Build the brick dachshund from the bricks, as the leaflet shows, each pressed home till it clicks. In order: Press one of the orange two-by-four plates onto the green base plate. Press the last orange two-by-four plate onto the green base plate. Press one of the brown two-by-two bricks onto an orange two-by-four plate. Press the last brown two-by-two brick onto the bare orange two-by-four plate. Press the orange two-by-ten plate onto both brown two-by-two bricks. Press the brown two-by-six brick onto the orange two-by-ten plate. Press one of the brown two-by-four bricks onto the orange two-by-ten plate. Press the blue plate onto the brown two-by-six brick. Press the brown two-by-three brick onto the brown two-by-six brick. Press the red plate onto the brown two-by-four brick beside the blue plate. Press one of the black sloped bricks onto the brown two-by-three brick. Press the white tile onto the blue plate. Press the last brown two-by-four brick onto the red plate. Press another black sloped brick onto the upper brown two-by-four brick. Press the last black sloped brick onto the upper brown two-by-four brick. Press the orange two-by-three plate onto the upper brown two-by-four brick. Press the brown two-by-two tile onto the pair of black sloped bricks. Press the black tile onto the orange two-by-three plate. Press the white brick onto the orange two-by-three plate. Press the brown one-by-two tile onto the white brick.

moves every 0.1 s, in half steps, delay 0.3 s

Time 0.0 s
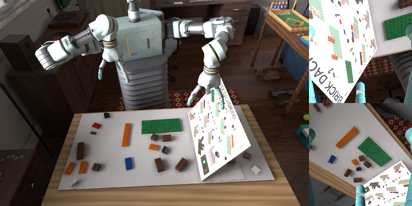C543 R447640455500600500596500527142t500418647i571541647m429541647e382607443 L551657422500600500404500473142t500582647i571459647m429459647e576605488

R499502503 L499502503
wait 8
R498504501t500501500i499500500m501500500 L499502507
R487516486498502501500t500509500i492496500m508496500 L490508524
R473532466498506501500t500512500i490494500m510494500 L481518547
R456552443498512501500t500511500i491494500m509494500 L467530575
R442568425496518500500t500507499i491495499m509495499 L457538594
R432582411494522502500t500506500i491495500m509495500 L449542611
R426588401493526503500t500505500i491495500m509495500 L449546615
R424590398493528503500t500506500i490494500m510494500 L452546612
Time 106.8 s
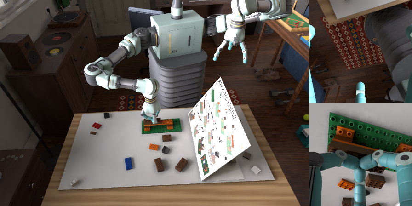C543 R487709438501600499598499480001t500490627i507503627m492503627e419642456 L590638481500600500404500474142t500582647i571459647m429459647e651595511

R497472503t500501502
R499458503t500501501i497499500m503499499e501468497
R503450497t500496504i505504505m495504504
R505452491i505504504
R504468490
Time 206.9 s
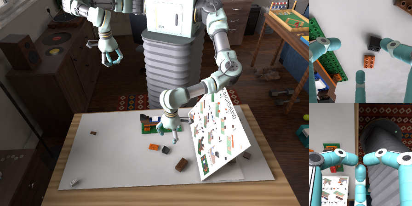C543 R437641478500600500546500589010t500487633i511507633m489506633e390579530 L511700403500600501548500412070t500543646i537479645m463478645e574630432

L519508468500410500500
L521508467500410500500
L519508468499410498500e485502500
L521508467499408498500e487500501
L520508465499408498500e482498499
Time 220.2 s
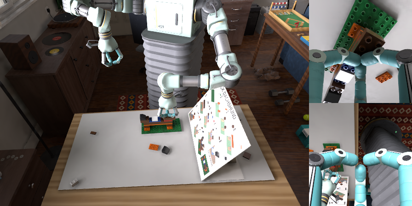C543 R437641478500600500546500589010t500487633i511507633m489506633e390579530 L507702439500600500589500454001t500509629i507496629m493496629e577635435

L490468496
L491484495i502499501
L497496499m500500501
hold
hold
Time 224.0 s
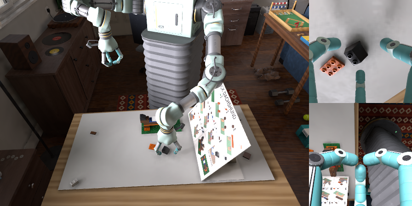C543 R437641478500600500546500589010t500487633i511507633m489506633e390579530 L504717396500600500588500453070t500543646i537479646m463478646e559637436

hold
Li493504502m507504502
Li494503503m506504503
Li494503503m506504503
Li494503502m506504502
Li492504501m508504501
Li491505500m509505500
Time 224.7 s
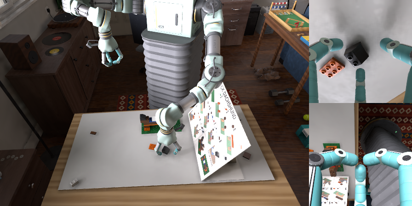C543 R437641478500600500546500589010t500487633i511507633m489506633e390579530 L504717396500600500588500453062t500543646i532482649m468482649e559637436

Li490506499m510506499
Li490506499m510506499
Li490506498m510506498
Li488505497m512505497
Li488504497m512503497
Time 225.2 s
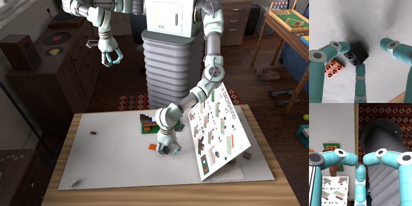C543 R437641478500600500546500589010t500487633i511507633m489506633e390579530 L504717396500600500588500453046t500543646i522488650m478489650e559637436

Li488502497
Lm512501497
hold
L503490503500506500500
L502470506500518500500
L503452512500536500500
L501448523500558500500
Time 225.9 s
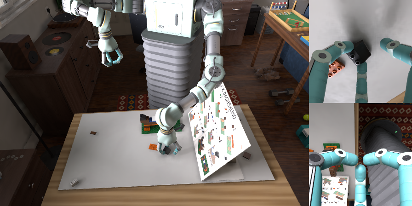C543 R437641478500600500546500589010t500487633i511507633m489506633e390579530 L504717396500600500588500453043t500543646i521491650m479491650e559637436

L501454532500576500500
L501464539500584500500
L500470537500586500500
L501474539500586500500
L500476537500588500500
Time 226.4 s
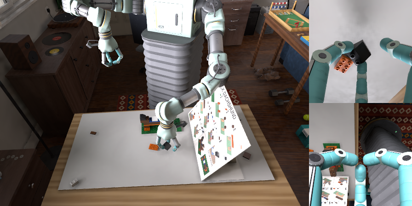C543 R437641478500600500546500589010t500487633i511507633m489506633e390579530 L505708399500600500567500426043t500543646i521491650m479491650e565630433

L500478537500588500500
L500480537502586499500
L502482536502586499500
L501482534500586500500
L501482534501586502500
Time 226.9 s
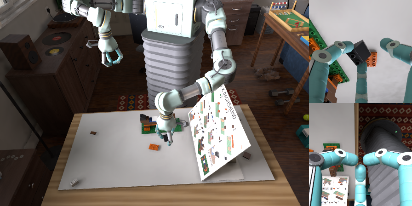C543 R437641478500600500546500589010t500487633i511507633m489506633e390579530 L505702408500600500504500400043t500543646i521491650m479491650e569625430

L501482534501586502500
L501484534500586500500
L501484534500588500500
L501484532500588500500
L501484532500588500500
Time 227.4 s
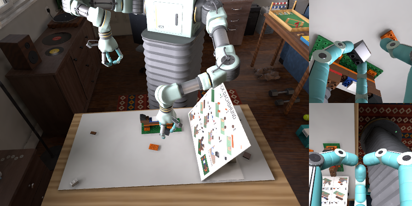C543 R437641478500600500546500589010t500487633i511507633m489506633e390579530 L505698414500600500446500416043t500543646i521491650m479491650e571619429

L501484534500586500500
L501484534500586500500
L501484534500586500500
L501484534500586500500
L501484534500586500500
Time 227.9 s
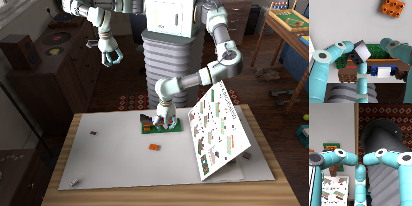C543 R437641478500600500546500589010t500487633i511507633m489506633e390579530 L505695421500600500407500464043t500543646i521491650m479491650e571613428

L501482532500586500500
L501484534500588500500
L502484536502588499500
L500484537500588500500
L501484539500586500500
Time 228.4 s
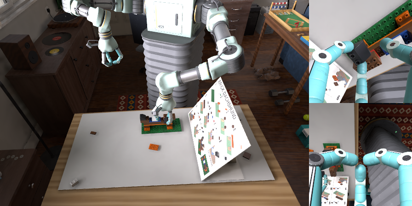C543 R437641478500600500546500589010t500487633i511507633m489506633e390579530 L505691427500600500402500520043t500543646i521491650m479491650e571607427

L501484539500586500500
L503486542502586499500
L502488545500586500500
L501498548500586500500
L500512546500586500500
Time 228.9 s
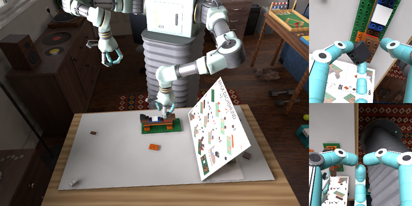C543 R437641478500600500546500589010t500487633i511507633m489506633e390579530 L505688434500600500432500574043t500543646i521491650m479491650e569601426

L500526537500574500500
L501534523500554500500
L503532512500532500500
L502522506
hold
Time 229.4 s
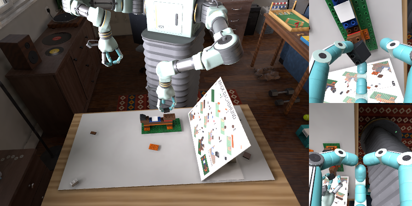C543 R437641478500600500546500589010t500487633i511507633m489506633e390579530 L505690443500600500489500599043t500543646i521491650m479491650e565599426

hold
hold
L501506502497498499500
L501510502495498498500
L499512503
L501512502497500497500
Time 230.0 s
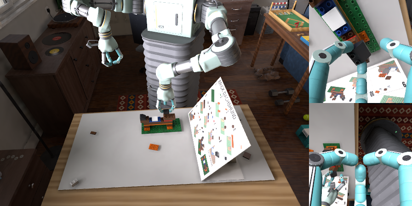C543 R437641478500600500546500589010t500487633i511507633m489506633e390579530 L505692444501600500495500600043t500543646i521491650m479491650e564600426

L501510502
L503510501
L503508501
L503506501
L501504502
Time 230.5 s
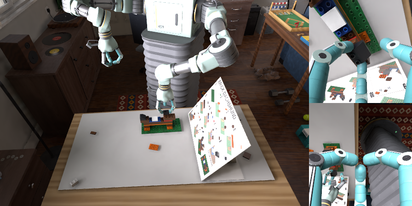C543 R437641478500600500546500589010t500487633i511507633m489506633e390579530 L505694444502600498495502600043t500543646i521491650m479491650e562601426

L499504503
L499508503
L501512502
L503516501
L503518501
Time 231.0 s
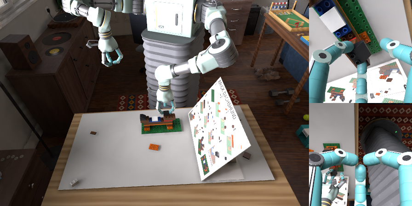C543 R437641478500600500546500589010t500487633i511507633m489506633e390579530 L505695444502600498495503600043t500543646i521491650m478491650e561602426

L503516501
hold
L503504503
L503498503
L503496503
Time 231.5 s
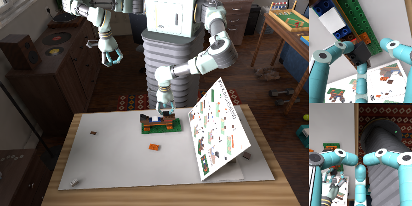C543 R437640478500600500546500589010t500487633i511507633m489506633e390579530 L505697443502600497495503600043t500543646i521491650m478491650e561603427

hold
hold
hold
hold
hold
